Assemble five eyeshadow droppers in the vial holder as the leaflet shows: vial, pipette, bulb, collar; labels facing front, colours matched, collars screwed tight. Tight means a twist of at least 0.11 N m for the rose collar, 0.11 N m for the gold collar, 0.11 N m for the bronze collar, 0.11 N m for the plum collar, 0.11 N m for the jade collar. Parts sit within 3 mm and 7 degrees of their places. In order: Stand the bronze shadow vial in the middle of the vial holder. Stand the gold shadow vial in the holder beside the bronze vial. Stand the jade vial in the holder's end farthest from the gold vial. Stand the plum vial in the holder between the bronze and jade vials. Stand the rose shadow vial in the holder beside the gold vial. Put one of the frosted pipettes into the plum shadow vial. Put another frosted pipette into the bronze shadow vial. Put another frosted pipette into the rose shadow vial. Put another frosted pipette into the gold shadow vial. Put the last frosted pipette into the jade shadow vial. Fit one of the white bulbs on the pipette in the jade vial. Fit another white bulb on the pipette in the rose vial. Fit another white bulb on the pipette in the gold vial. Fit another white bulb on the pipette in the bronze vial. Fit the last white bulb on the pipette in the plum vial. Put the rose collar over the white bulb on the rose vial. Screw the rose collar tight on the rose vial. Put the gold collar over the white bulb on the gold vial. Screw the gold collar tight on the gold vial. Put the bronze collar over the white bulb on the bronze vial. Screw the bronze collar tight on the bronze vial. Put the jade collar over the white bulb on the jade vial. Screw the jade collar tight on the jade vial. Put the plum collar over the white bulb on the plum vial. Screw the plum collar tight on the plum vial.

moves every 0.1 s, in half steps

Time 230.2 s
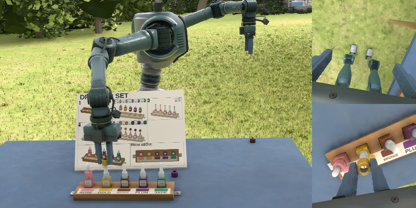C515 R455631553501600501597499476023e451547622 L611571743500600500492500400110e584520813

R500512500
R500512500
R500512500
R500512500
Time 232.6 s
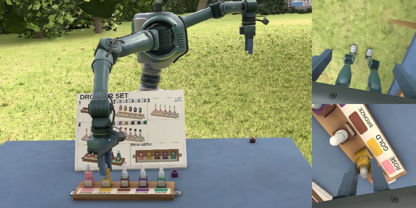C515 R455639553500600502446502416023e456547618 L611571743500600500492500400110e584520813

R502502499500624500500
R502500499500624500500
R502500499501624502500
R502502499501622502500
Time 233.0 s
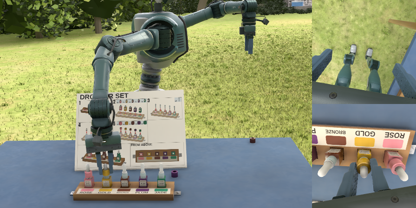C515 R455639554501600502401501490023e457545617 L611571743500600500492500400110e584520813

R502502499501624502500
R502500499501624502500e507490496
R502500499501624502500
R500500497500624500500
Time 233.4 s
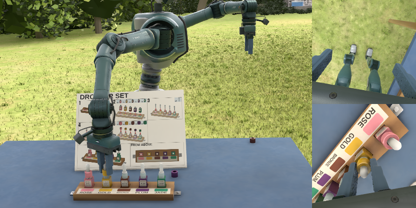C515 R455639554500600502430499571023e459543615 L611571743500600500492500400110e584520813

R500500497498622501500
R502500499500624503500
R502500499501624502500
R500500497500624500500
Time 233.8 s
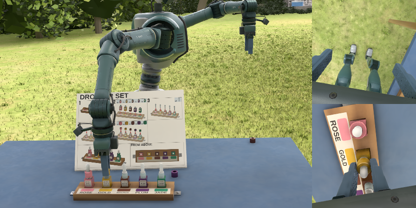C515 R455639554500600502511498599023e463540613 L611571743500600500492500400110e584520813

R500500497500622500500
R502500499501622502500e518492490
R502500499501624502500
R502500499501616502510e504498499
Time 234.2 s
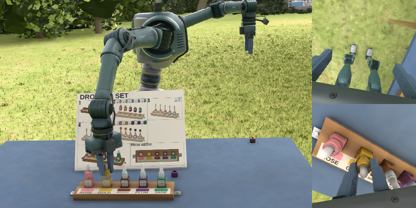C515 R455639553500600502584499554023e467538610 L611571743500600500492500400110e584520813

R500500500500574500508
R500500500
R497500500500504500500
hold
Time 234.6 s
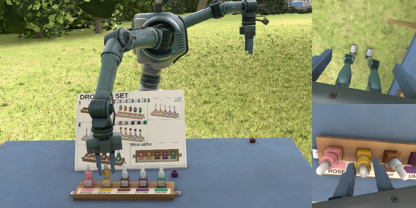C515 R455639553501600502597499524031e467538611 L611571743500600500492500400110e584520813

R500500500500500500500
hold
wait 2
R500500500500454500500
R498500501499408498500
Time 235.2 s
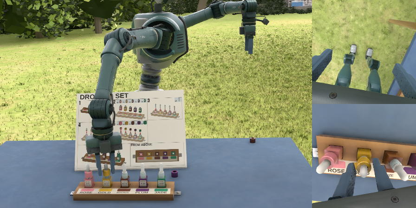C515 R455639553501600502594499534031e466538611 L611571743500600500492500400110e584520813

R498500501499386498500
R500500500497386500500
R500500500497386500500
R500500500500386500500
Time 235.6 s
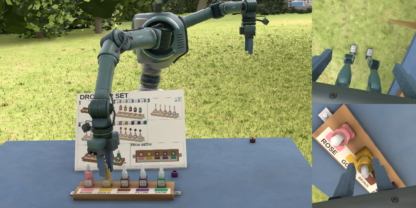C515 R455639553500600501539499592031e462540613 L611571743500600500492500400110e584520813

R500502500500386500500e482514513
R500500500499386498500
R498500501499386498500
R498500501498386501500
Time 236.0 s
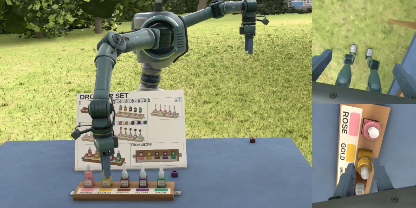C515 R455639554500600502458499591031e459542615 L611571743500600500492500400110e584520813

R500500500497384500500
R500500500499386498500
R500500500500386500500
R500500500500386500500e489516509
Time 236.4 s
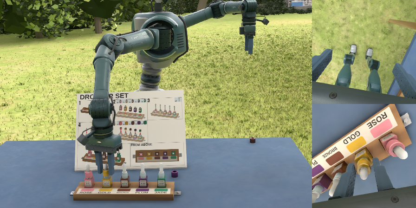C515 R455639553500600501405500531031e457544617 L611571743500600500492500400110e584520813

R500502500500384500500
R498502501500386500500
R500500500499386498500
R500500500499386498500
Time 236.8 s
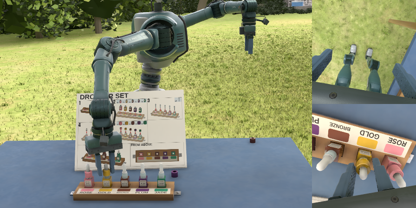C515 R455639553500600501413500451031e455547618 L611571743500600500492500400110e584520813

R498500501500386500500
R501500502500386500500
R501500502500384500500e491514508
R500500500500384500500
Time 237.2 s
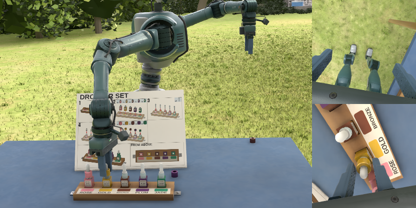C515 R455639554499600501478500402031e454549620 L611571743500600500492500400110e584520813

R500500500500386500500
R500500500500386500500
R500500500500386500500
R500500500500386500500
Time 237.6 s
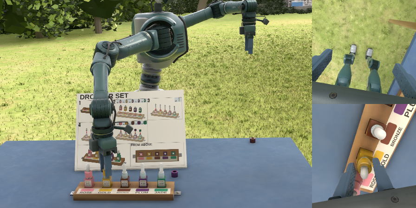C515 R455639554499600500548501412031e453551621 L611571743500600500492500400110e584520813

R500500500500384500500
R500500500500394500483
R498500501500432500500
R498500501500474500500
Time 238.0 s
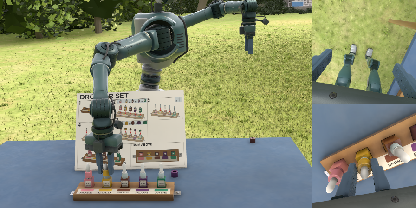C515 R455639554499600500596501474024e452551621 L611571743500600500492500400110e584520813

hold
hold
hold
R500500500501548502500e501502502
R500502500500598500500
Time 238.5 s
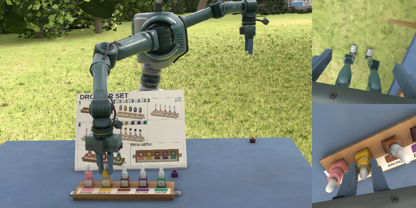C515 R455639554499600500593501464023e452552621 L611571743500600500492500400110e584520813

R500502500500622500500
R500500500500622500500
R499500498500622500500
R499500498500622500500e503496497
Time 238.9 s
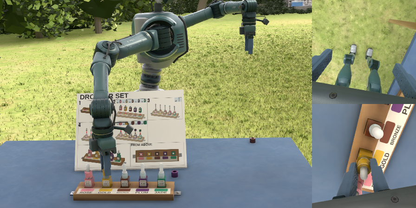C515 R455639554500600501532501405023e453550620 L611571743500600500492500400110e584520813

R499500498498622501500
R500502500498622501500
R500500500498624501500
R500500500500624500500
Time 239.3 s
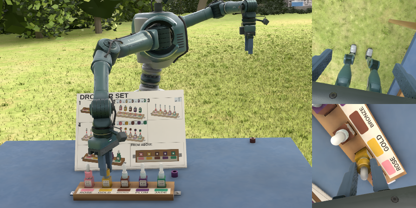C515 R455639554499600500447500415023e454548619 L611571743500600500492500400110e584520813

R499502498500622500500
R499500498498622501500e505494493
R499500498498622501500
R500500500498622501500
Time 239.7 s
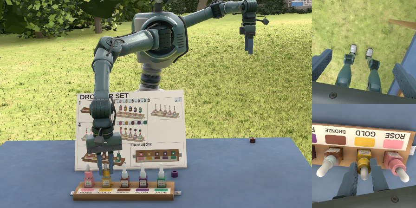C515 R455640554499600501403499476023e455546618 L611571743500600500492500400110e584520813

R500500500498622501500
R502500499498624501500
R499500498500624500500
R499500498500622500500
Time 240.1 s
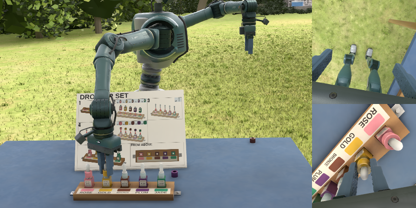C515 R455640554500600500428499569023e458543616 L611571743500600500492500400110e584520813

R499500498500622500500e510490494
R500500500498622501500
R500500500500622500500
R500500500500622500500
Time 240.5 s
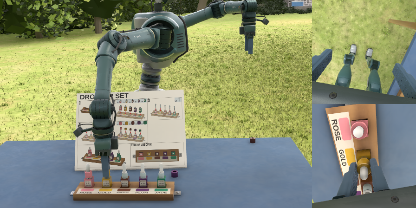C515 R455640554500600500506500600023e460541614 L611571743500600500492500400110e584520813

R499500498500624500500
R502500499500624500500
R502500499500622500500e518494487
R502500499500614500510
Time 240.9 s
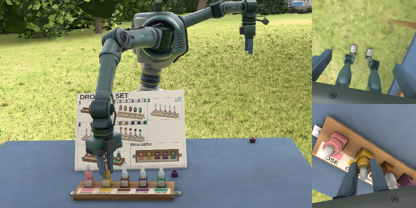C515 R455640554500600501582500558023e465538612 L611571743500600500492500400110e584520813

R502500499500574500508
R500500500500528500500
hold
hold
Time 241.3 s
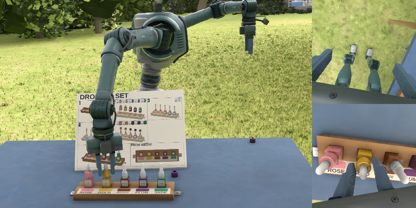C515 R455640554499600500596500528031e466538611 L611571743500600500492500400110e584520813

hold
R500500500500454500500
R500500500500408500500
R500500500500386500500
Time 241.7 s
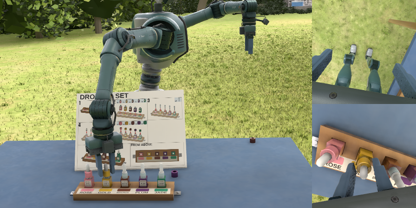C515 R455640554500600500582500557031e465538612 L611571743500600500492500400110e584520813

R500500500500386500500e478514511
R500500500500386500500
R498500501501386502500
R498500501498386501500
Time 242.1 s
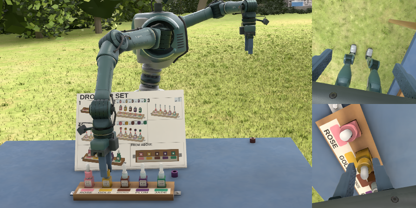C515 R455640554499600501514499599031e461541614 L611571743500600500492500400110e584520813

R500500500500386500500
R500500500500384500500
R500500500500384500500e483516511 Le500500500
R500502500500386500500
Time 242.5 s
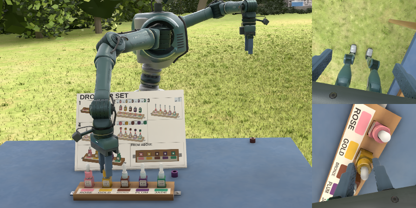C515 R455640554499600500436499577031e458543616 L611571743500600500492500400110e584520813

R498502501500386500500
R500500500500386500500
R500500500500386500500
R500500500500384500500
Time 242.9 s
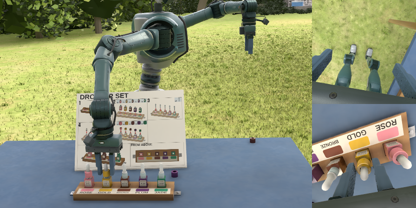C515 R455640554500600500400500505031e456545617 L611571743500600500492500400110e584520813

R500500500500386500500
R500500500500386500500e492512506
R500500500500384500500
R498500501500384500500
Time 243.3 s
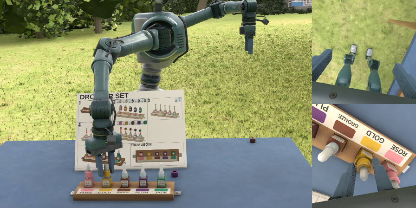C515 R455640554500600500429500430031e454548619 L611571743500600500492500400110e584520813

R500500500500386500500e492514509
R500500500500386500500
R500500500500386500500
R498500501501384502500
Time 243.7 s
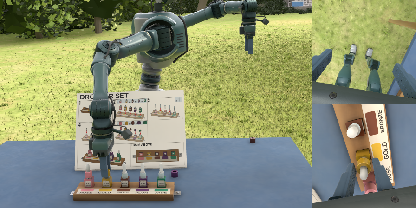C515 R455640554500600500503500400031e453550620 L611571743500600500492500400110e584520813

R500500500501384502500
R500500500500386500500
R500500500500386500500
R500500500502386499500e497514505
